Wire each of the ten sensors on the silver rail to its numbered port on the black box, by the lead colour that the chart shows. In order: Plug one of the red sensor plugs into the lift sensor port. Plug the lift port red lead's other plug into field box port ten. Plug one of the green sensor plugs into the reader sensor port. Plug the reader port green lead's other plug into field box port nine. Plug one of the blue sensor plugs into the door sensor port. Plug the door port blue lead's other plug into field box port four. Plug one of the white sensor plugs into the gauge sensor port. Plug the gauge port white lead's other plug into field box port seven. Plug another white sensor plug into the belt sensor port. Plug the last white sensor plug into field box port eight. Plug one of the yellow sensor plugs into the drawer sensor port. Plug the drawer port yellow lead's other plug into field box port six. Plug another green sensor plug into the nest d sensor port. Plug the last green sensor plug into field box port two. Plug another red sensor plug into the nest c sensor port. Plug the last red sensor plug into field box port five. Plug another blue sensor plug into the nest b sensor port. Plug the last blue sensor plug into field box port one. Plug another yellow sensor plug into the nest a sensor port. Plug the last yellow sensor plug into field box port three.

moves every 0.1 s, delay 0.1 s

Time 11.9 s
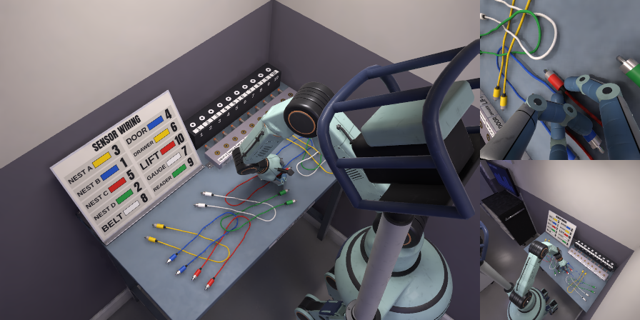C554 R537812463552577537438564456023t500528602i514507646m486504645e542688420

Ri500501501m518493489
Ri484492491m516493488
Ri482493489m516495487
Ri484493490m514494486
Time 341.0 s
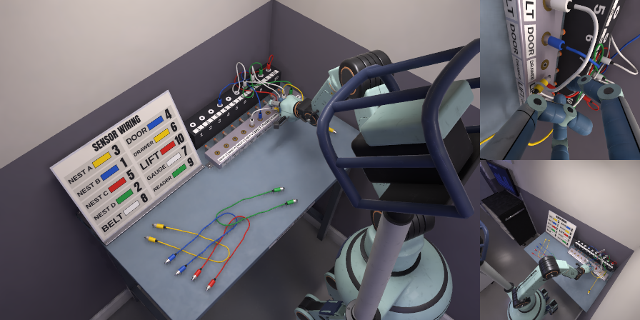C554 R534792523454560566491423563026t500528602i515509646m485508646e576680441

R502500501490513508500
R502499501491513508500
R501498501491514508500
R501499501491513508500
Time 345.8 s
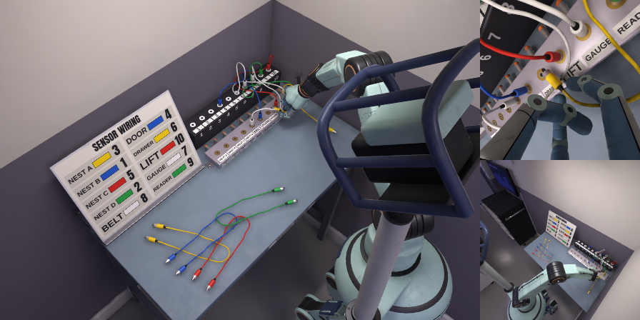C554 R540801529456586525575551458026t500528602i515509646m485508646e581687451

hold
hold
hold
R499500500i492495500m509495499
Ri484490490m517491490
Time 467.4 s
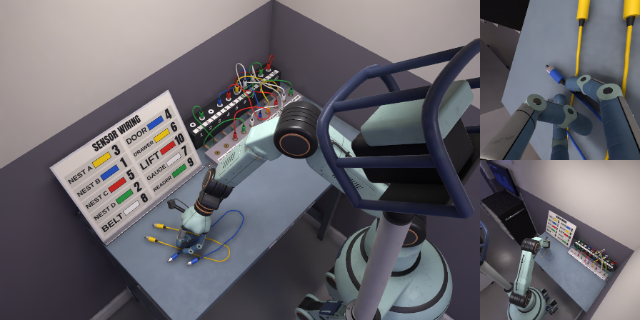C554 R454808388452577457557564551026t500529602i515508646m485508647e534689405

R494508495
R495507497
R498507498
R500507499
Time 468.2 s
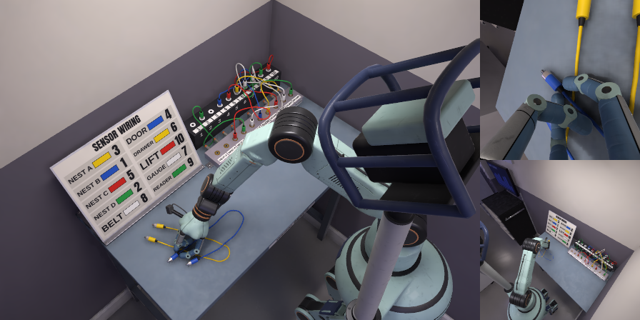C554 R452812386451576457556565551023t500528602i514504645m486504645e531693404

Ri501515504m497518504
Ri502517504m497519504
Ri490504501m511505501
Ri482493490m518493490
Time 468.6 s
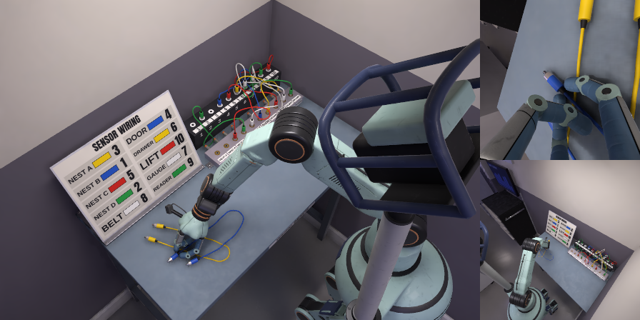C554 R452812386451576457556565551024t500529602i513508646m486508646e531692404

R500508499
Ri488497492m510497493
Ri489502495m511501495
hold
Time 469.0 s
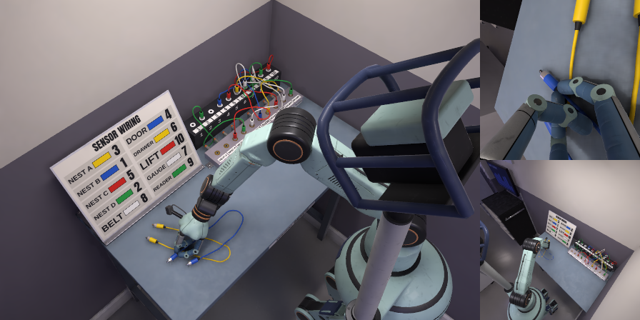C554 R452813386452576457557565551014t500529602i508501642m491502643e530693404

Rt500500499m512500494
Rt500500498i489502495
hold
hold
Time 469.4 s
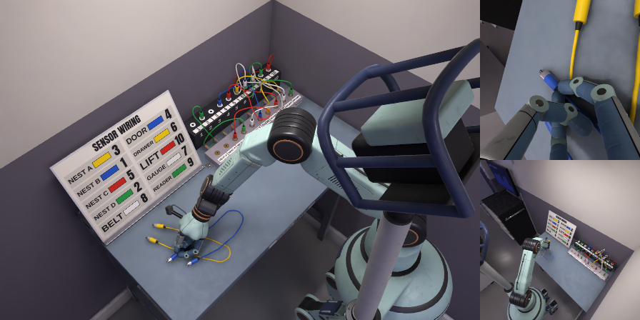C554 R452813386452576457557565551014t500528601i508501643m491502643e530693404

hold
hold
R503489500
R506476501
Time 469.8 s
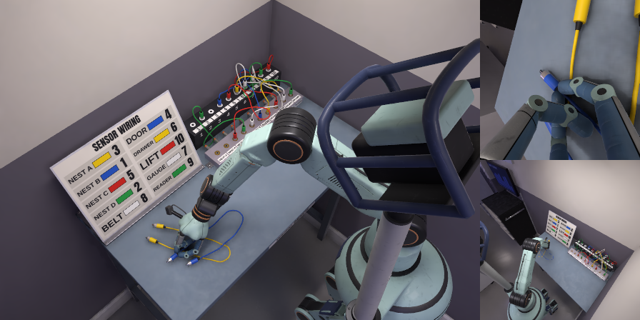C554 R452813386452576457557565551014t500528600i508502643m492502643e530693404

R507465501
R508459502
R509451502502499499500
R509443502503498498500
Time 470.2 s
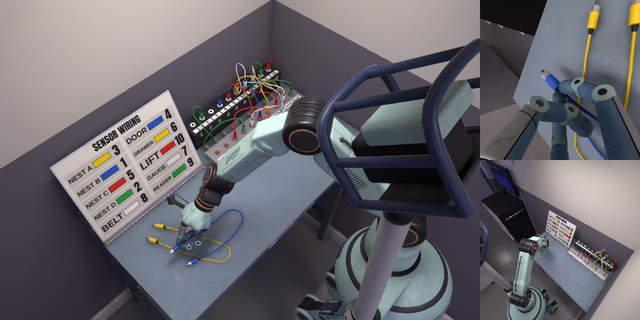C554 R455796387452576457557565551015t500528600i508503643m492503643e538683403

R511438502505496498500
R512436503507496498500
R513435503508496497500
R515435503507495497500
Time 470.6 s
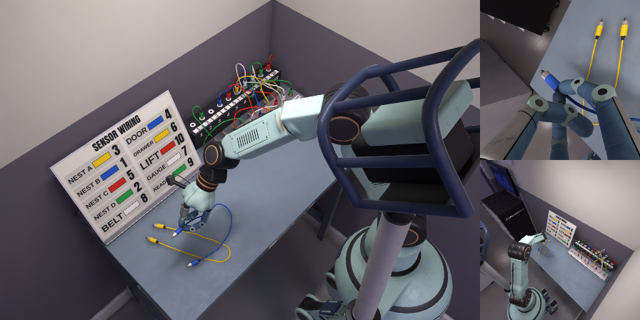C554 R460773388454580461555560558015t500528600i508503643m492504643e555668398

R516434504507495497500
R515434504508496497500
R515434504509495496500
R515434504511494496500
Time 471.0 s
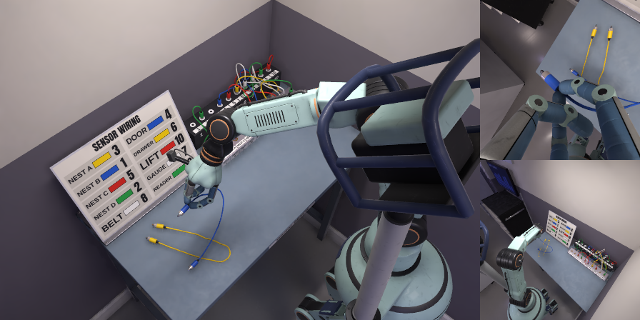C554 R468740390460586469553549569015t500528600i508503643m492503643e571659394

R514434503511494496500
R513434503511494496500
R513434504511493496500
R513434506511493496500
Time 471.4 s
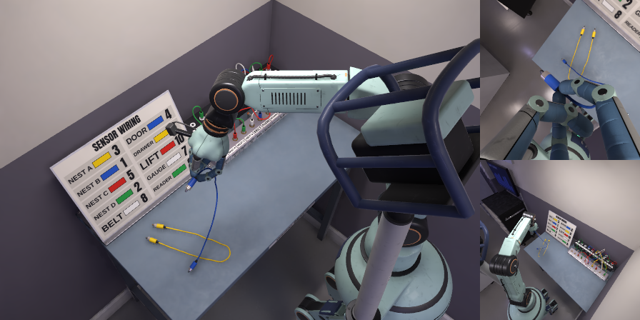C554 R474712392467592481549534581015t500528600i508503643m492503643e581655391

R515436510511494496500
R517439513511494496500
R519446516511494496500
R520456518511494496500
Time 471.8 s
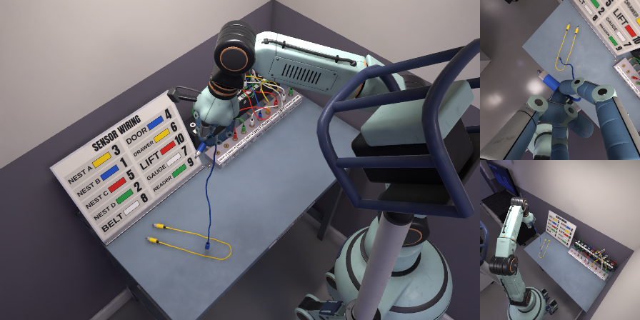C554 R482684397472596494542518589015t500528600i508503643m492503643e580655390

R520466520511494496500
R519477521511494496500
R519492521512493496500
R518507520512493496500
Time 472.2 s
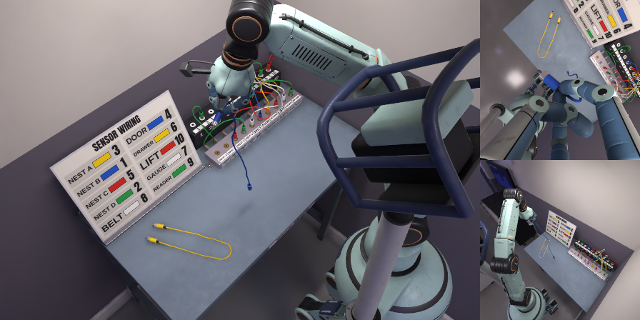C554 R490672405476597506536503593015t500528600i508503643m492503643e578656390

R518520520511494496500
R517531520511494497500
R515542520512494497500
R514551521512494496500
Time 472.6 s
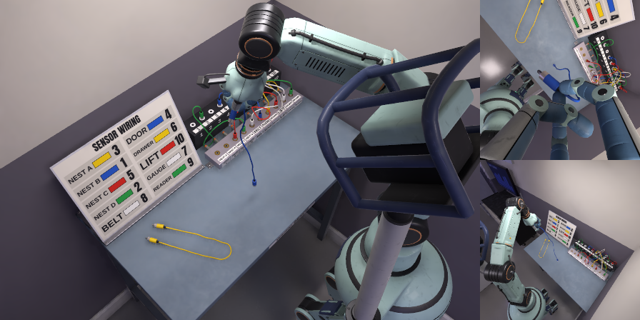C554 R498682416480595522525483595015t500528600i508503643m492503643e589653389

R510557521511495496500
R505560521511495497500
R500559521511494497500
R497557523511494497500
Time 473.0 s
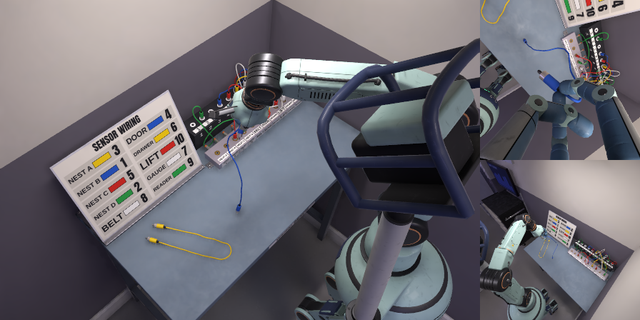C554 R501704424483592535517468593015t500528600i508503643m492503643e598652388

R495554526511494497500
R493551529511494497500
R492547534511494497500
R491545538511494498500
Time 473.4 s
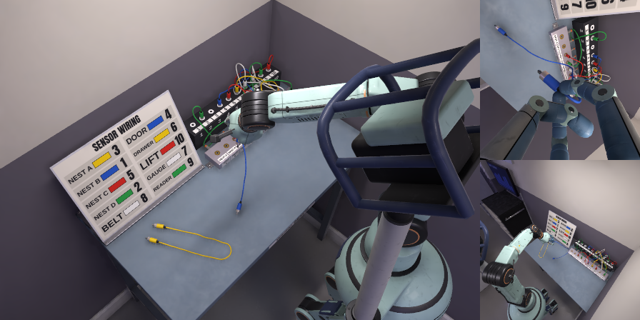C554 R499731438483585550505450587015t500528600i508503643m492503643e593653389

R490542542511494498500
R489542545510495498500
R488542546509496498500
R488542546507497499500
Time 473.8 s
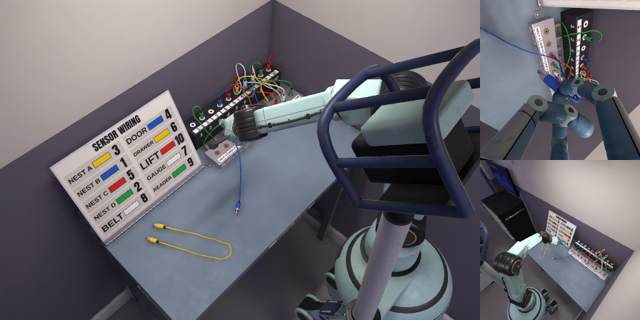C554 R495749457482578560496438578015t500528600i508503643m492503643e579656394

R490543543506497499500
R491545539506497499500
R492546534506497499500
R492546529506497500500
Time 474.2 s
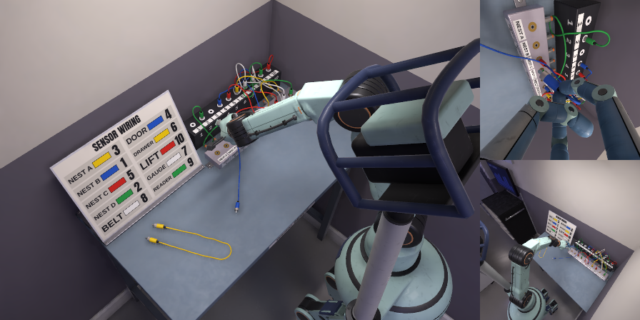C554 R490768475481573566491432573015t500528600i508503643m492503643e563664404

R493542525507497500500
R494537521506497499500
R496530517505498500500
R497524513
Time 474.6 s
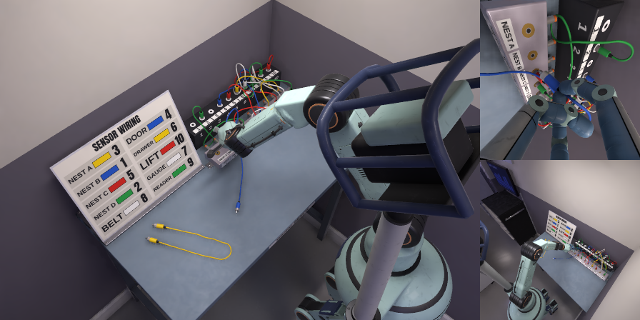C554 R488786484480568571486427567015t500528600i508503643m492503643e551676413

R497516508
R498508505
hold
hold
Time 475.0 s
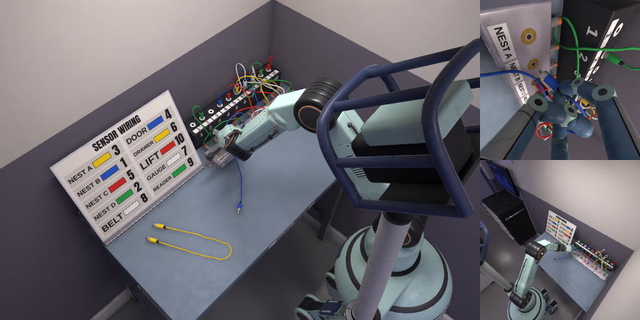C554 R487792488479566572487425565015t500528600i508503643m492503643e547681417

R500500500
hold
hold
Ri489495494m510495496
Rt500500501i484492488m516492488
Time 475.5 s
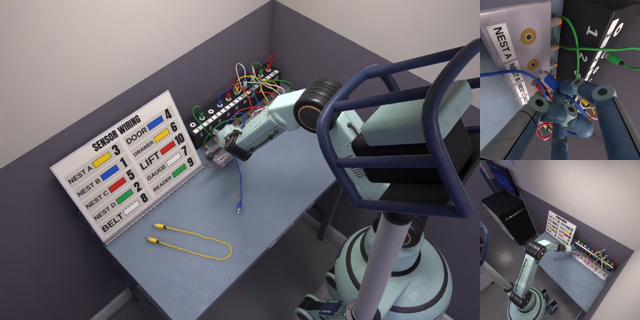C554 R487792488479566572487425565015t500528600i508503643m492503643e547681417

hold
Rt500500501i484496489m515496489
Rt500500502i485500492m514499492
Rm514500492
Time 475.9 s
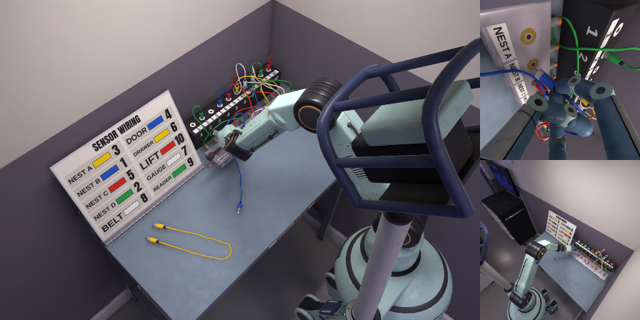C554 R487792488479566572487425565014t500529601i508498641m492498641e547681417

hold
hold
hold
R500503501504500500500
R500505501508500500500
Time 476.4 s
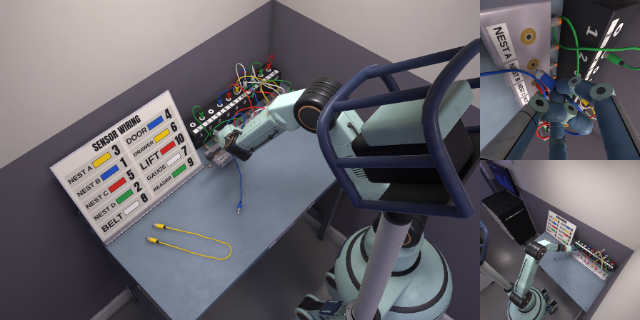C554 R487792488479566572487425565014t500529603i508498641m492499641e547681417

R500506500510500501500
R500506500510499501500
R500506500509499501500
R500505500507500501500
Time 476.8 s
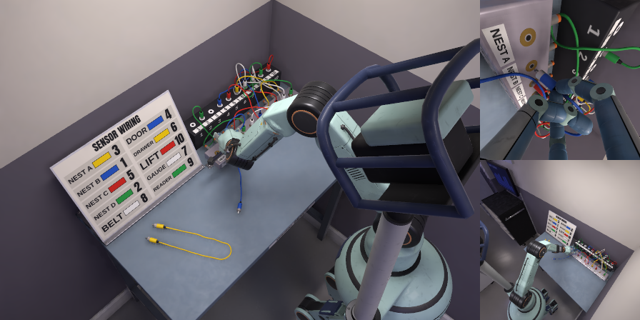C554 R487794488478556580487417555014t500529603i508498641m492499641e543685417

hold
hold
hold
hold
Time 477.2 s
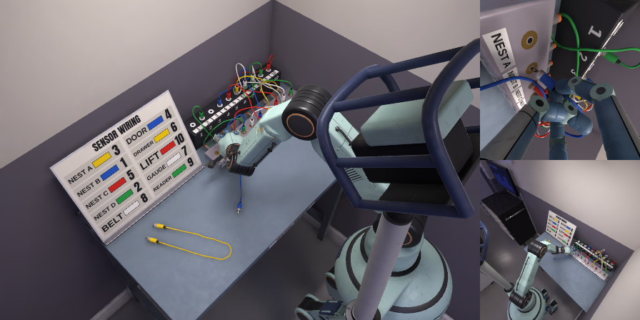C554 R487795488478551583488414550014t500529603i508498641m492499641e540688418

R501501500
R501503500499500501500
R501504501
R501504501
hold
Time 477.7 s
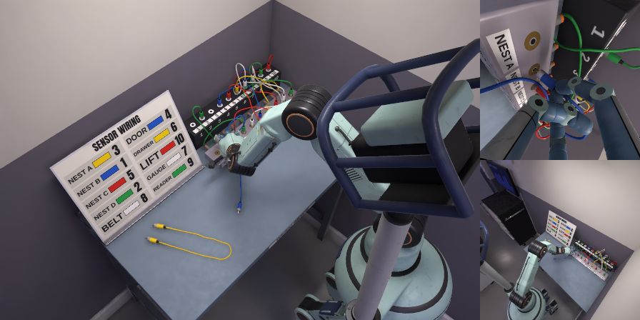C554 R487796489477551583489414550013t500529603i507499641m493499641e540688418

hold
hold
hold
R500503500
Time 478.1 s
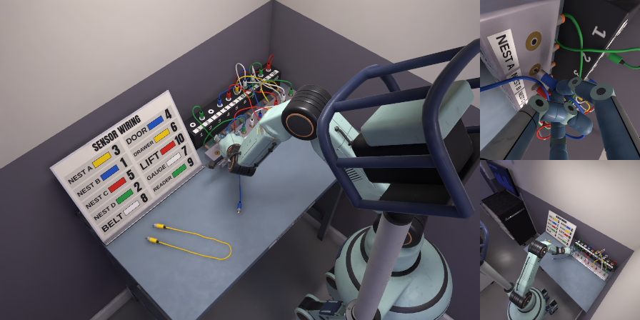C554 R487797489477551583489414550012t500528603i507500641m493500641e540689418

R500505499
R500506499
R500507499
R500508499
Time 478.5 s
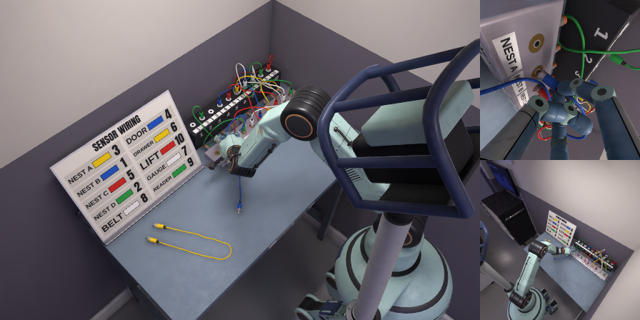C554 R487798488477551583489414550013t500529603i507502642m493502641e540689418

R500509499
R500510499
R500510499i487492491m514491490
R501511499m513489490
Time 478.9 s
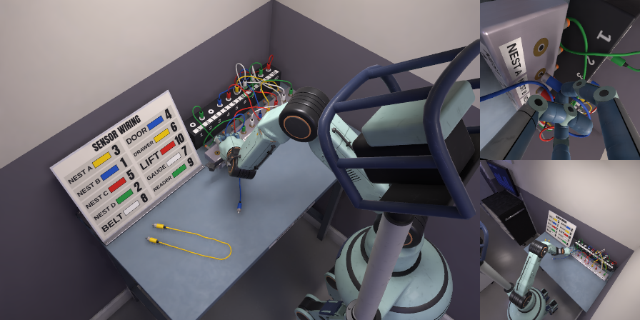C554 R487799488477550583489414549017t500529603i507507643m492508642e539691419

R501513500i486491490m514490490
R501514499t500500498
R501514499
R501514499
